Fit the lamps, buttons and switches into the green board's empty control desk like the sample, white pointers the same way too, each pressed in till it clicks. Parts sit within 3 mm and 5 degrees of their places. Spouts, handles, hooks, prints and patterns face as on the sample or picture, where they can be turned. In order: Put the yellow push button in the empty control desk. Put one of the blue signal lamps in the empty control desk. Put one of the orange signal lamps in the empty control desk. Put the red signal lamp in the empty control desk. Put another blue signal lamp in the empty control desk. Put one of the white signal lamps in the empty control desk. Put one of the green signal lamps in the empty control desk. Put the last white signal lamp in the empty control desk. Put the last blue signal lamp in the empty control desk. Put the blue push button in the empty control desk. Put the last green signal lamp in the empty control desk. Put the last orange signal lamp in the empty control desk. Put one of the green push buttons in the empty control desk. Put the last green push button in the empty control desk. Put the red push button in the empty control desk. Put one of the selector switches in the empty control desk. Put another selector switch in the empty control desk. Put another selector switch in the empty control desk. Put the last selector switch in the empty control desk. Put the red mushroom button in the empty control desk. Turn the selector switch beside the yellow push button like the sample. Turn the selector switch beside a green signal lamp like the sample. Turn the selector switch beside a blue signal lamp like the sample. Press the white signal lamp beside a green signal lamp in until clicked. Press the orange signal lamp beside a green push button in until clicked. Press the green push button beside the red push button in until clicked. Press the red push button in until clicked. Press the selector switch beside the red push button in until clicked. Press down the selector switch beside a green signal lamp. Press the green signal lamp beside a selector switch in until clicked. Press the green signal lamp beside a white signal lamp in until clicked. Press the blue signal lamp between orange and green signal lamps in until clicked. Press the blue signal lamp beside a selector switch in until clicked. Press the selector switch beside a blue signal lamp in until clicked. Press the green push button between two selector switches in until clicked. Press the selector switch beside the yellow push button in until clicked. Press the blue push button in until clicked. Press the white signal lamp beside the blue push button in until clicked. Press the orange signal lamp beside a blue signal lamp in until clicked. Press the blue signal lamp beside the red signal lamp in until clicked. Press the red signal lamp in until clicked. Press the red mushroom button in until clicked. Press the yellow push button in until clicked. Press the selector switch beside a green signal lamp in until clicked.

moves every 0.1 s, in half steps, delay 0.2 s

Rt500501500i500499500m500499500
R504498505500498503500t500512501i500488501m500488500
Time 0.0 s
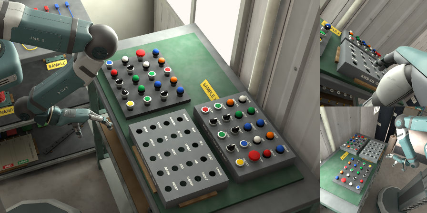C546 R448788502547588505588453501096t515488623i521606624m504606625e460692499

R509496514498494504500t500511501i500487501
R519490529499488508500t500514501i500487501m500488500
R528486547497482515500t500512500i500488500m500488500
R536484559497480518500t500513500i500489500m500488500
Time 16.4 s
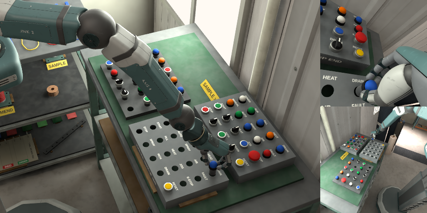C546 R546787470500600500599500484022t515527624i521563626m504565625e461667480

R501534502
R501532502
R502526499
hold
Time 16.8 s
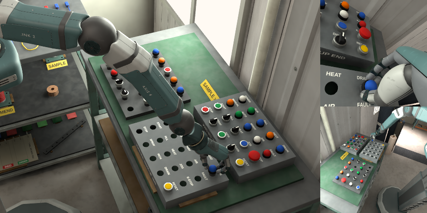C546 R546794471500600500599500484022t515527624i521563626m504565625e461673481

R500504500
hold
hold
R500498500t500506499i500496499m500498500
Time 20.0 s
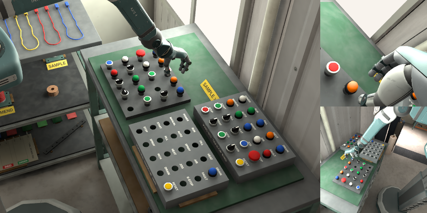C546 R516788579500600500586500550040t515519625i521574626m504574626e451661536

R500536503
R500514500
hold
hold
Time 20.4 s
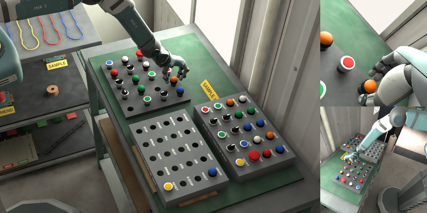C546 R516800582500600500586500551040t515519625i521574626m504574626e450674538

Rt500507500i500493500m500494500
hold
Rt500507500i500493500m500494500
Rt500505500i500493500m500494500
Rt500505500i500493500m500494500
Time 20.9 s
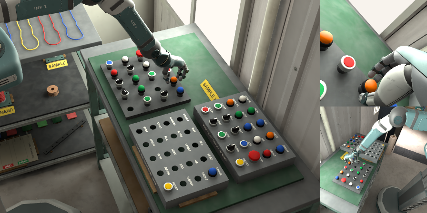C546 R516800582500600500586500551031t515524625i521569626m504570626e450674538

Rt500500499i500497500m500494500
Rt500503499i500496499m500499499
Rt501508498i500495498m500499499
Rt501513497i500493497m500498498
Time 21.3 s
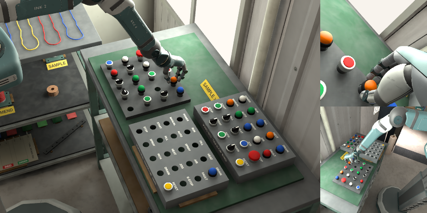C546 R516799582500600500586500551023t515526625i521564626m504565626e450674538

Rt501513497i500492498
R500498500
R500486500m501497499
R502466499
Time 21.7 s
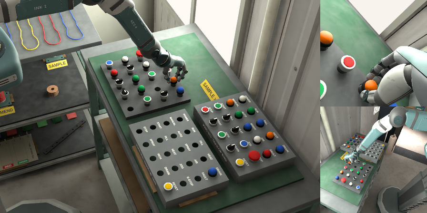C546 R516800582500600500586500551022t515527624i521563625m504565625e450674538

R504438489500502500500
R507420474500504500500
R514428444500510500500
R521452415498516501500
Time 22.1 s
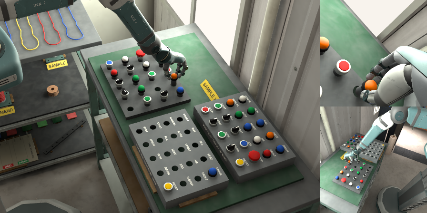C546 R516795581500600500586500551022t515527624i521563626m504565625e451667538

R526476396498518501500
R529492391500520500500
R529500388500520500500
R529500388498520501500
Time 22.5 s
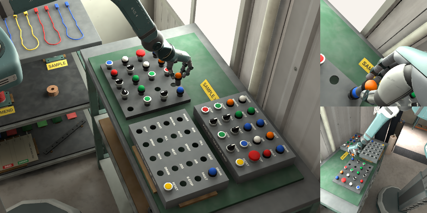C546 R520781565500600500591500542022t515527624i522563626m504565625e453654530

R529500388498520501500
R531500386500522500500t503511497i499492497
R529500385500522500500
R528500386500520500500
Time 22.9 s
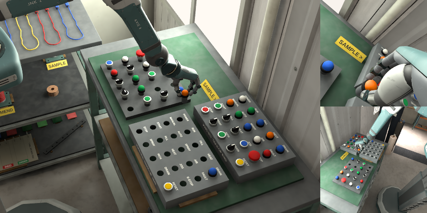C546 R525781542500600500596500528022t515527624i522563626m504565625e457653518

R529500388499520498500
R529500388500520500500t501510498i500493498
R528498386500520500500t501509498i500494498m500498499
R528500386500520500500
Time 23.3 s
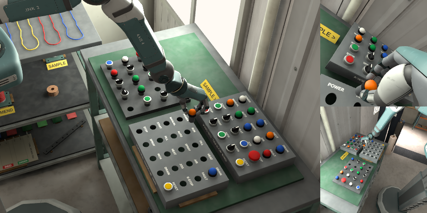C546 R531782518500600500599500513022t516527624i521563626m504565625e459653505

R528506389500520500500t501508498
R524514397500518500500
R518522428499512498500
R508528462
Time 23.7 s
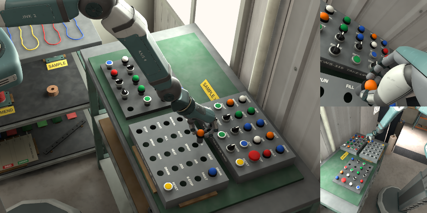C546 R537782498500600500600500499022t516527624i522563625m504565625e461655493

R503518485i499494499m500498500
R501506494
R499500498500500500500
R499500498t500508498
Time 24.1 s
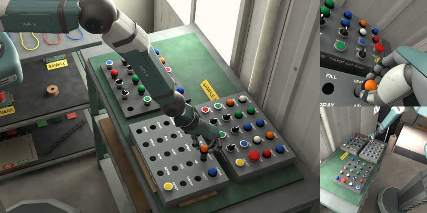C546 R540787485500600500600500492022t516527624i522563625m504565625e461661488

hold
R500502500
R500506500
R500512500
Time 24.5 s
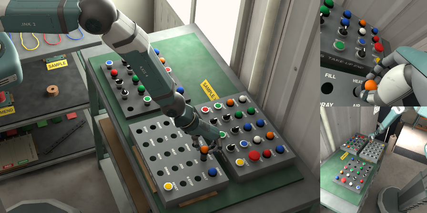C546 R540787485500600500600500492022t516527624i521563626m504565626e461661487

R500518500
R500526500
R500534500
R500534500
